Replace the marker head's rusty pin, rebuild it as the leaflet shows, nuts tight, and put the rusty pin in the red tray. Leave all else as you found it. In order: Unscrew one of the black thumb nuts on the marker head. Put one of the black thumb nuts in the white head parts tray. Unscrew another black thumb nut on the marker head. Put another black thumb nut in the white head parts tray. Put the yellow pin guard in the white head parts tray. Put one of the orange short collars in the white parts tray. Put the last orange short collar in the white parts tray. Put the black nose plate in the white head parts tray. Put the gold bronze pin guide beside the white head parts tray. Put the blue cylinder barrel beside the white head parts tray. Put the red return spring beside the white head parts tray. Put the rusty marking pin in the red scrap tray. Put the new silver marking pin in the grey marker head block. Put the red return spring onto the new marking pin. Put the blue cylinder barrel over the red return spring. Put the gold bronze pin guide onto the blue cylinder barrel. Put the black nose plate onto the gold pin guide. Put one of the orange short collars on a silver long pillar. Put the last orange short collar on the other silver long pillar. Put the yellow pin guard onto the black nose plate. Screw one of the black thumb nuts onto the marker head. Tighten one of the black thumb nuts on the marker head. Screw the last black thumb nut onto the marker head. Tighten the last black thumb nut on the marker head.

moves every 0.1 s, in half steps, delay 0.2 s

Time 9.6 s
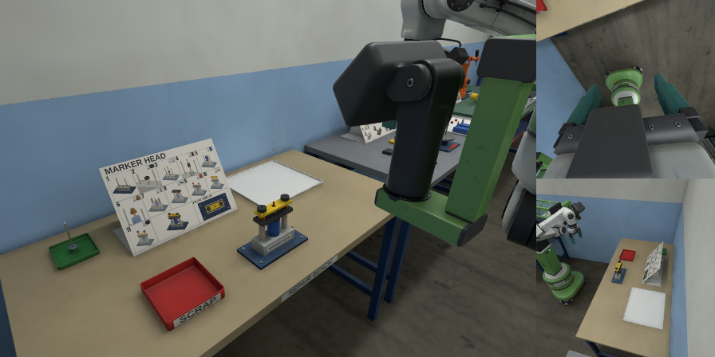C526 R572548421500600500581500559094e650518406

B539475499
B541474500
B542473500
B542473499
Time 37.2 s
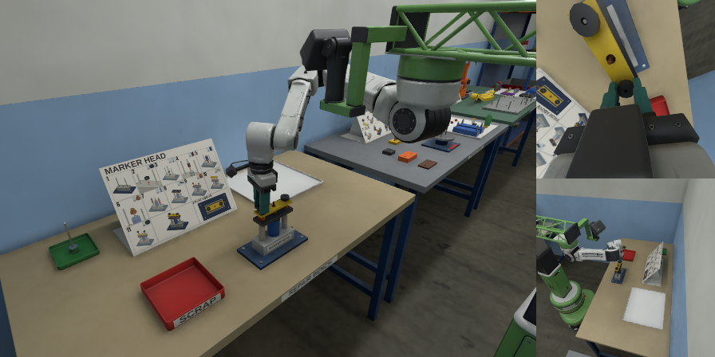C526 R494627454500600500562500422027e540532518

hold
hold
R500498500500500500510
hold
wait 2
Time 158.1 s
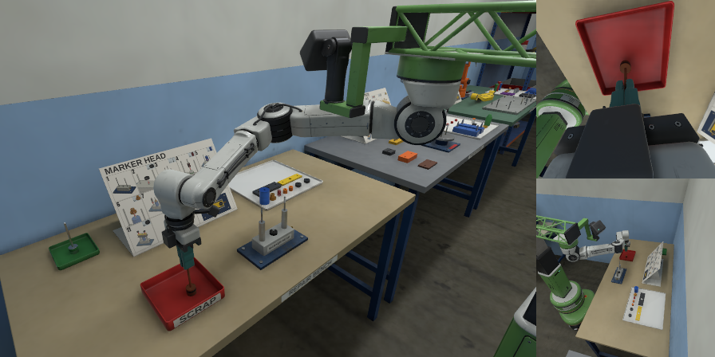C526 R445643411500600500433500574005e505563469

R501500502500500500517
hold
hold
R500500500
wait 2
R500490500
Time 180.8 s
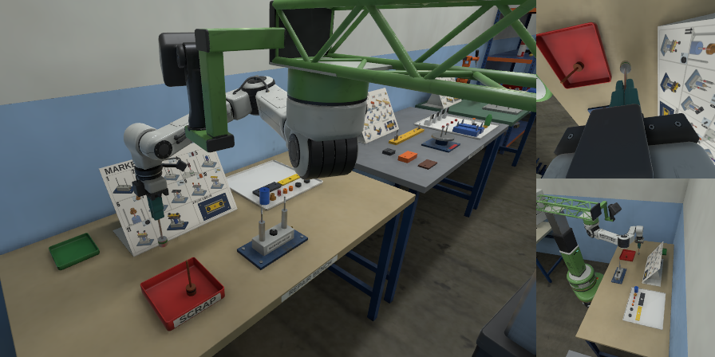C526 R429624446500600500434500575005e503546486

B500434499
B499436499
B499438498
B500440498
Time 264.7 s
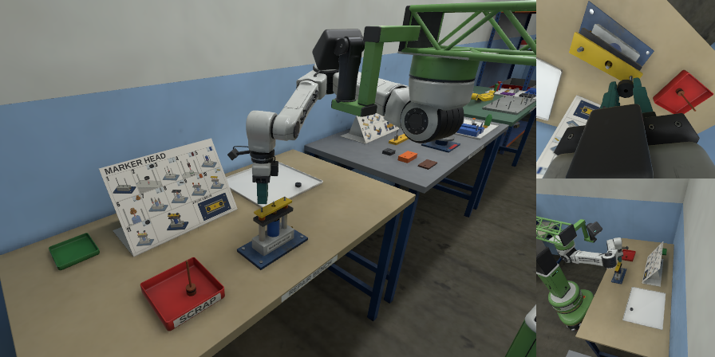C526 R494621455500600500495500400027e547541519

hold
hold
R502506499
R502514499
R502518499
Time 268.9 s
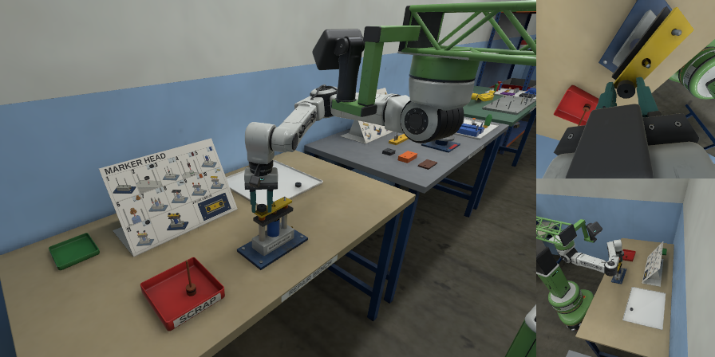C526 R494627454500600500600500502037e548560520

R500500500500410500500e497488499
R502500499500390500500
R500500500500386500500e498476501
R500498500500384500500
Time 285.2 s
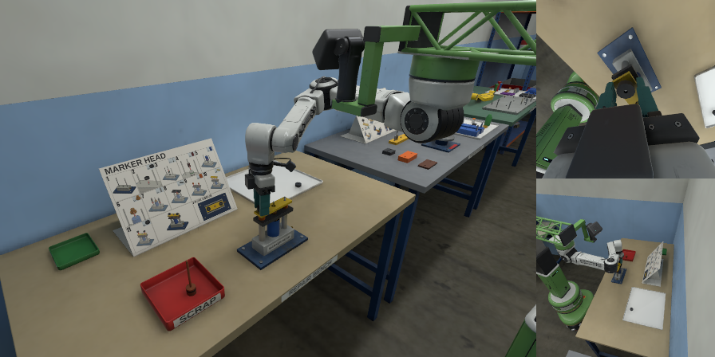C526 R494628454500600500437500577037e547552520

R502500499500384500500e496486495
R500498500500384500500
R500498500500384500500
R500500500500384500500e500488500
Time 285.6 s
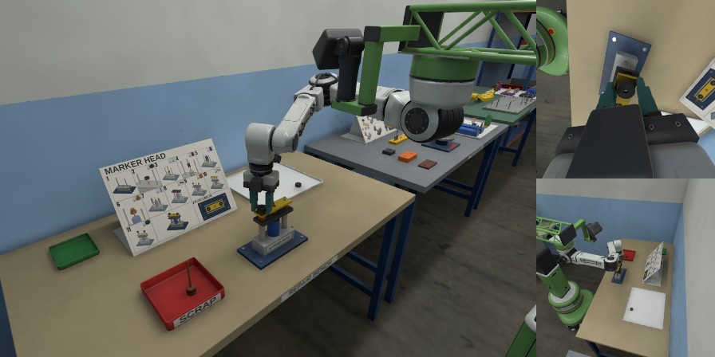C526 R494628454500600500401500514037e547549519

R500500500500384500500
R500498500500384500500e500482500
R500498500500384500500
R502500499500384500500
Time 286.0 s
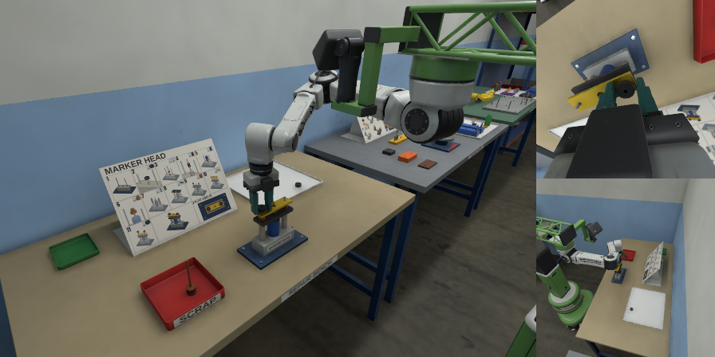C526 R494628454500600500424500435037e546546519

R502500499500384500500e500492500
R500498500500384500500e499482498
R500498500500384500500
R500500500500384500500e499490498
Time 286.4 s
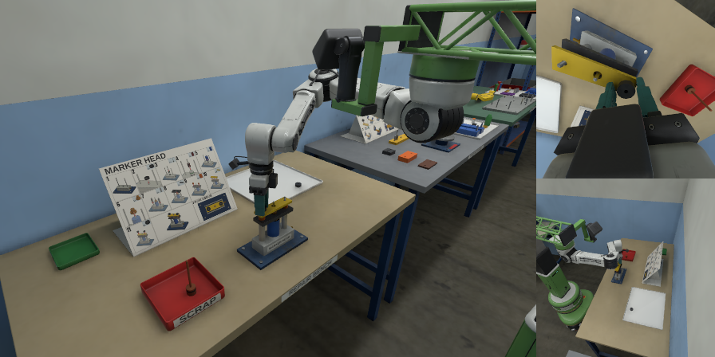C526 R494628454500600500498500400037e546544518

R500500500498384501500
R500500500500410500500
R500500500500456500500
R500498500500488500500
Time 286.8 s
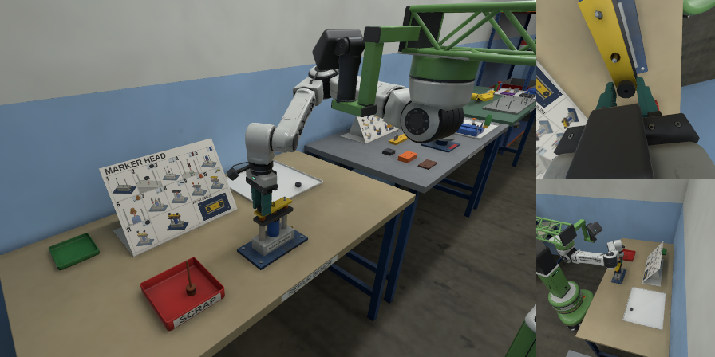C526 R494628454500600500571500430037e546543518

hold
hold
R501500497500500500463
hold
hold
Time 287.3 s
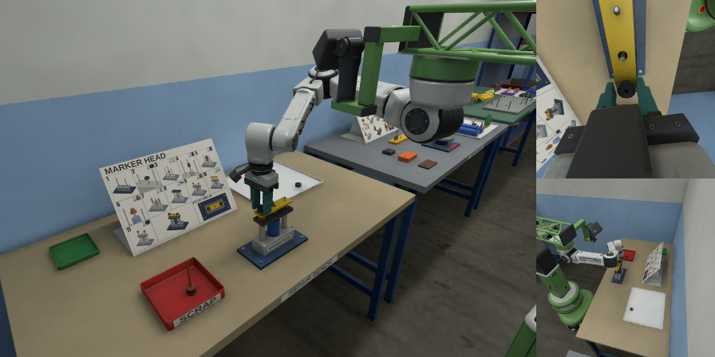C526 R494628454500600500573500431037e546543518

hold
hold
hold
R500500500500508500500e500494500
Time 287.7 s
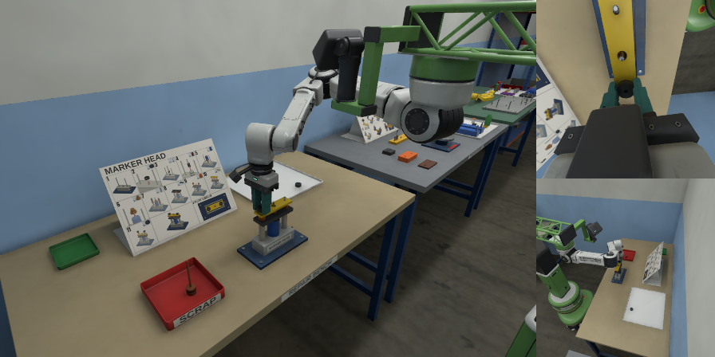C526 R494628454500600500573500431027e546543518

R500500500500548500500e500496500
R500500500500590500500
R500500500500610500500e501510502
R500500500500614500500
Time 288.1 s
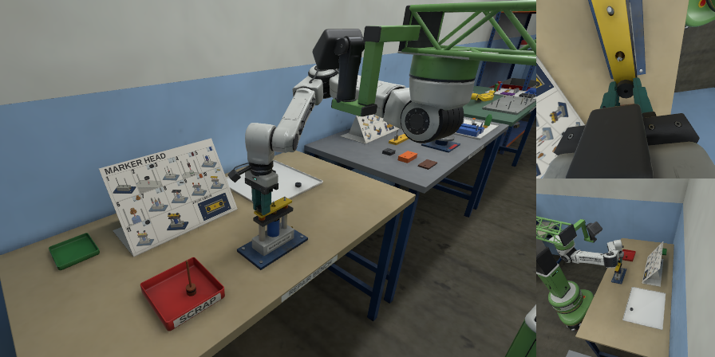C526 R494628454500600500546500411027e546543518

R500500500500616500500e504506505
R500500500500616500500
R500500500500616500500
R500500500500616500500e501508502
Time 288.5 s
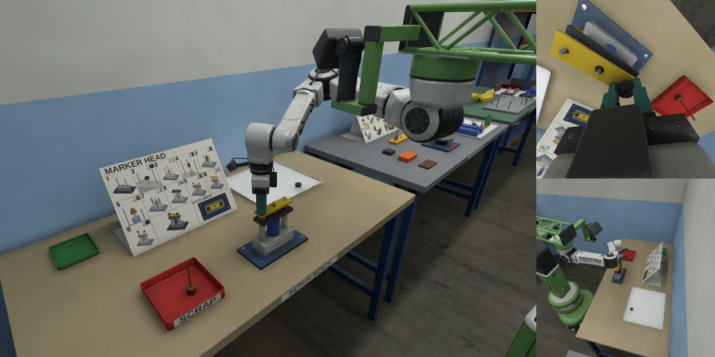C526 R494628454500600500475500403027e546545519

R500500500500616500500
R500500500500616500500
R500500500500618500500e500512500
R500500500500618500500
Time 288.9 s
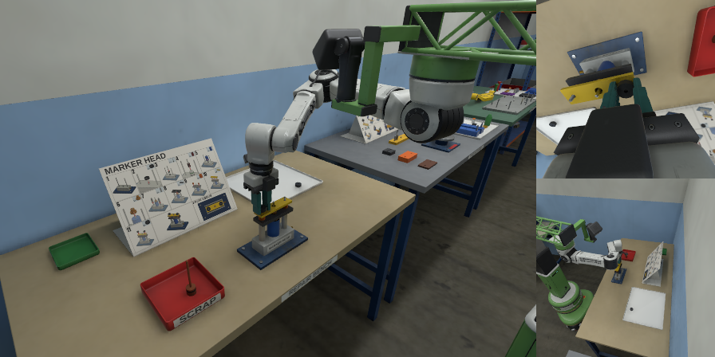C526 R494628454500600500411500454027e547548519

R500500500500616500500
R500500500500616500500e500510500
R500500500500616500500
R500500500500616500500
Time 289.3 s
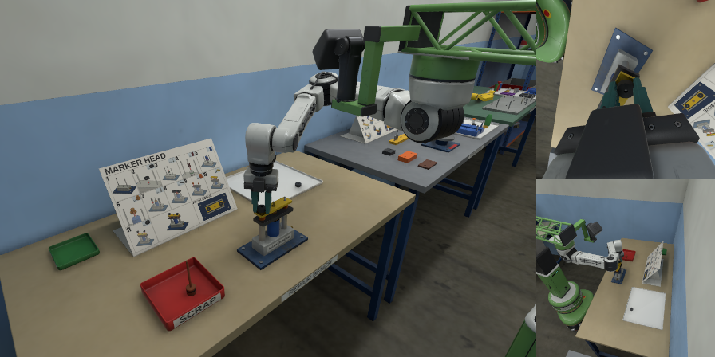C526 R494628454500600500411500546027e547550520

R500500500500616500500e501516502
R500500500500616500500
R500500500500616500500e500510500
R500500500500616500500
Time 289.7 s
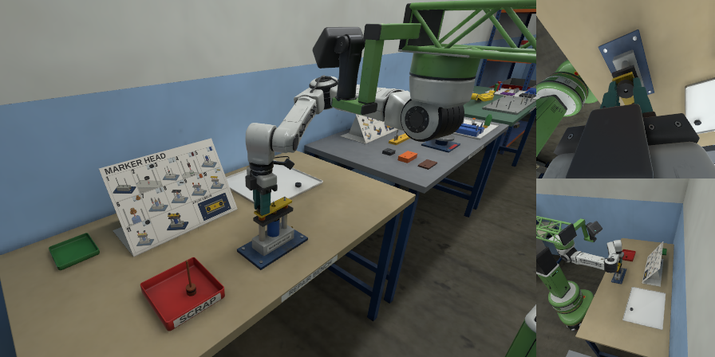C526 R494628454500600500476500597027e548553520

R500500500500616500500
R500500500500616500500e503518501
R500500500500616500500
R500500500500616500500e503514501
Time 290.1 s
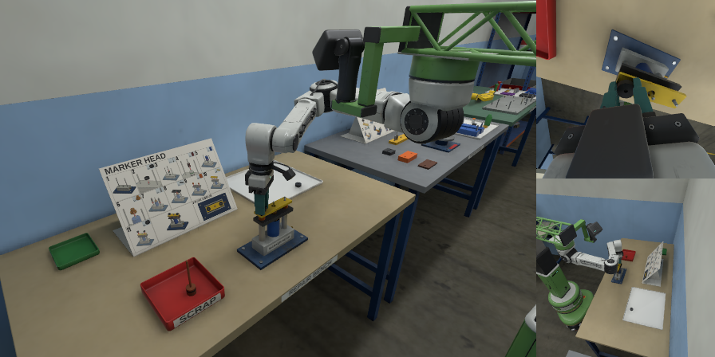C526 R494628454500600500548500588027e548557520

R500500500500616500500
R500500500500608500500e503512501
R500500500500570500500
hold
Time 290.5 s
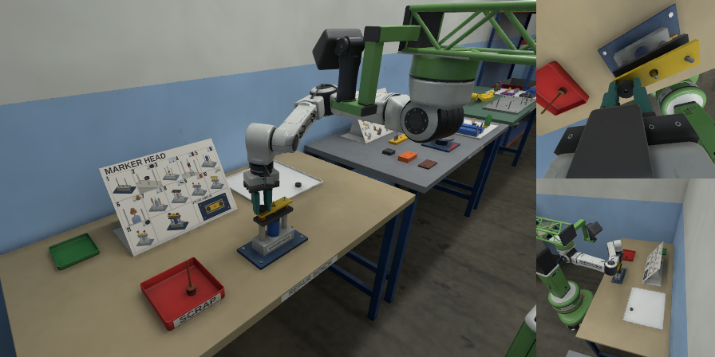C526 R494628454500600500597500523027e548560520

hold
R500500500500500500500
hold
R500500500500500500510
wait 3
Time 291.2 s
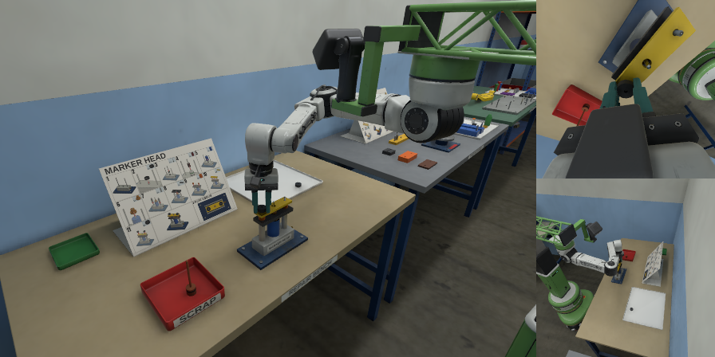C526 R494628454500600500600500503027e548560520

hold
hold
R500498500500476500500
R500498500500430500500
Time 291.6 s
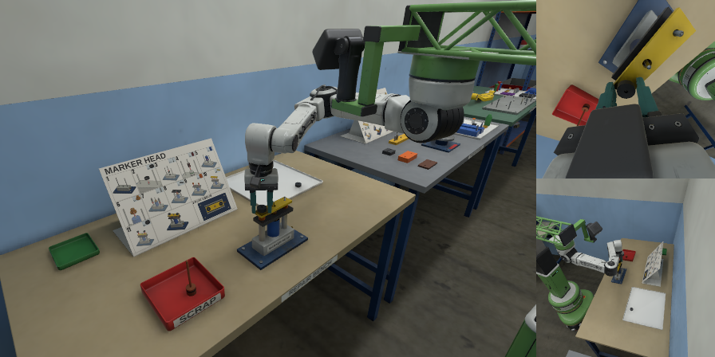C526 R494628454500600500600500503037e548560520

R500500500500396500500e498482501
R500500500500386500500
R500498500500384500500
R502498499500384500500e497480499
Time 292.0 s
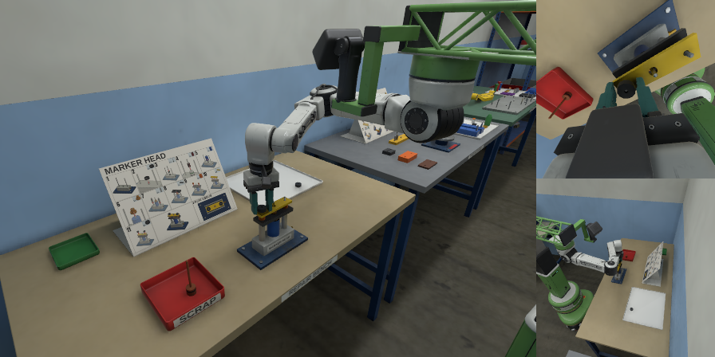C526 R494628454500600500579500562037e548558520

R502500499500384500500
R500500500500384500500
R500500500500384500500e495482498
R500498500500384500500
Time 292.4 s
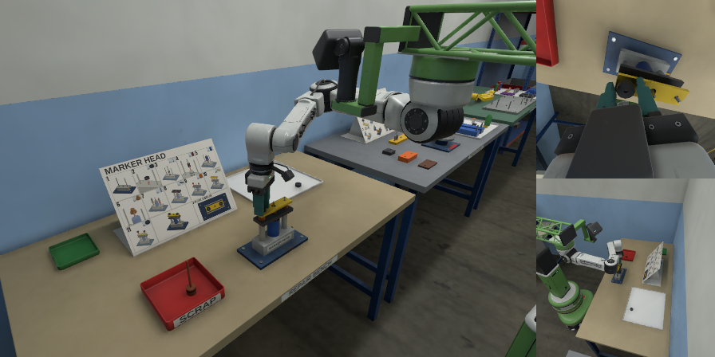C526 R494628454500600500506500600037e548555520

R500498500500384500500
R500500500500384500500e496486495
R500500500500384500500
R500498500500384500500e497480497
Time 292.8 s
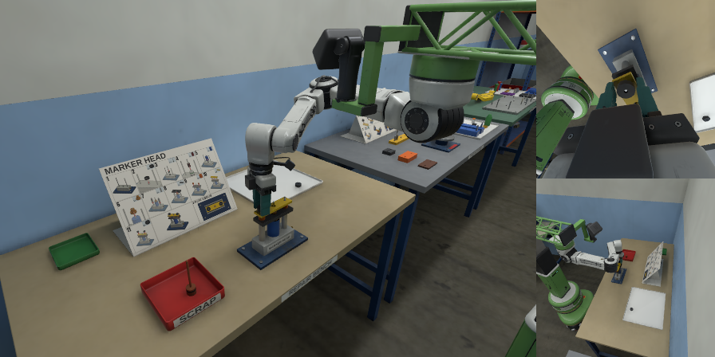C526 R494628454500600500437500578037e547551520

R500498500500384500500
R500498500500384500500
R502502499500384500500e500490500
R500500500501384502500
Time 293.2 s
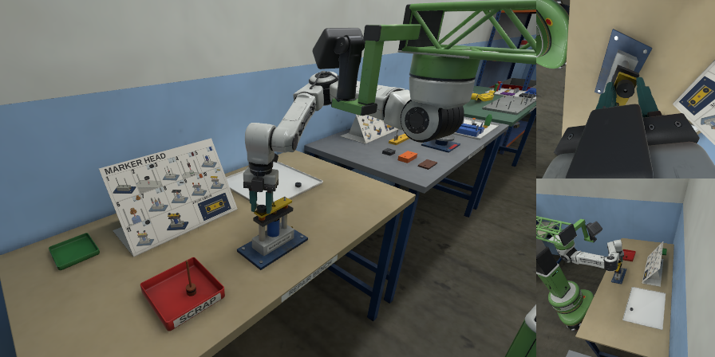C526 R494628454500600500400500504037e547549519

R500498500500384500500e496486495
R500498500500386500500
R500500500500386500500e499484498
R502500499500384500500
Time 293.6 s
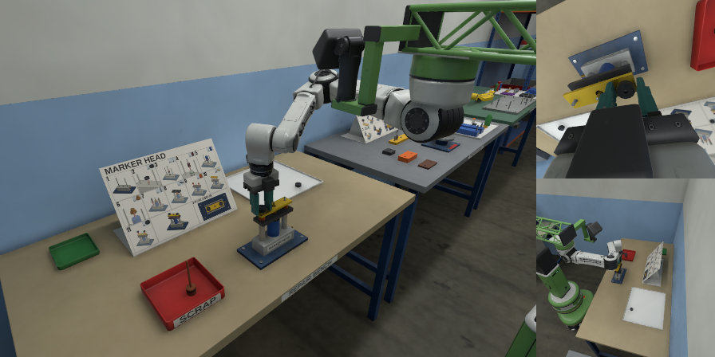C526 R494628454500600500431500428037e546546519

R500498500500384500500
R500498500500384500500e500492500
R500500500500384500500
R500500500500384500500e499484498
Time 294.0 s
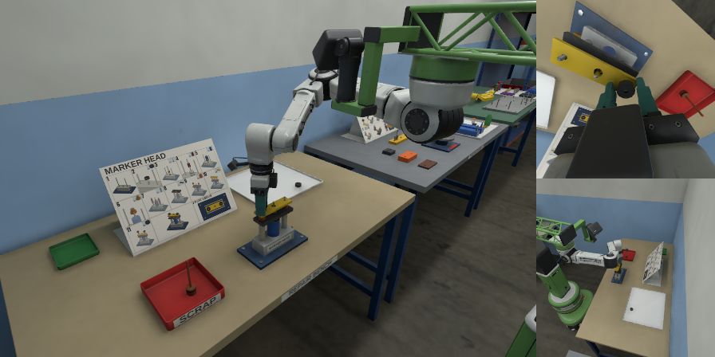C526 R494628454500600500508500400037e546544518

R502500499500410500500
R500498500500454500500
hold
hold
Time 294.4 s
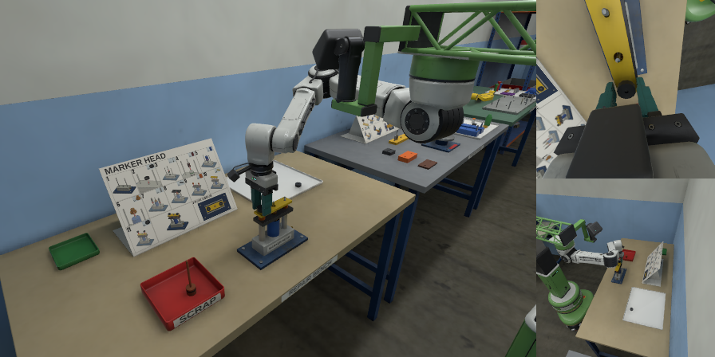C526 R494628454500600500572500431037e545542518

hold
R502500499500500500463
hold
hold
R500498500
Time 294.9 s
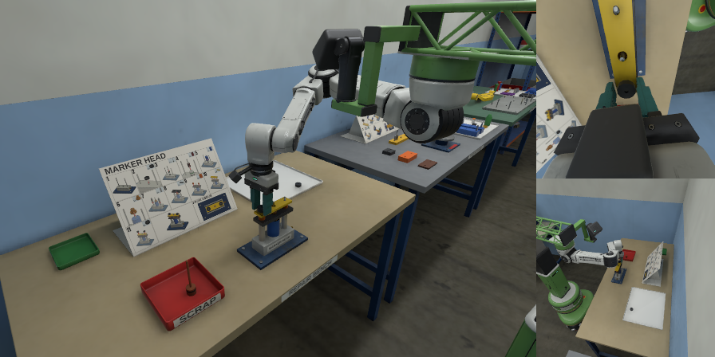C526 R494628454500600500573500431036e545542518

hold
hold
R499498498500526500500
R499498498500574500500
